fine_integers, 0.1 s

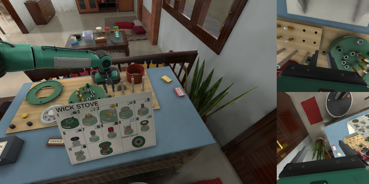R 390 -427 543, 0 0 -100, 0 100 0, 110. L 647 167 143, 1 0 -100, -19 98 0, 30. Base. Head 0 47. Camera 135 -1 677, 68 0 -73, 0 -100 0
38969,-42712,54289,8,-31394,-11,11000,64673,16657,14288,-2979,31204,40,3042,0,0,0,-1,8186

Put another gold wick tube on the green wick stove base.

38968,-42741,54274,7,-31403,-10,11000,65596,11582,13209,-2971,31170,-5,3042,-1,-1,1,-16,8177
